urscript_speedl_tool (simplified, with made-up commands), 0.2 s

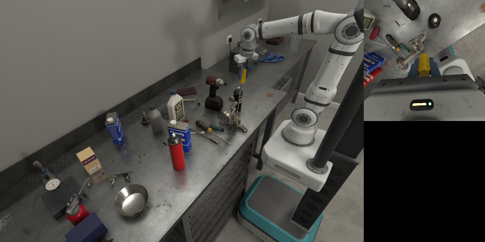R 279 539 983, -4 100 2, 96 4 29, 25. Base. Camera 853, -6 64 77, 100 10 0

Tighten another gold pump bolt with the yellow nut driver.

speedl(in_tool([0.000, -0.002, 0.002, 0.00, -0.01, -0.13]), a=5)
rq_move(220)
set_base([0.000, 0.000, 0.00])
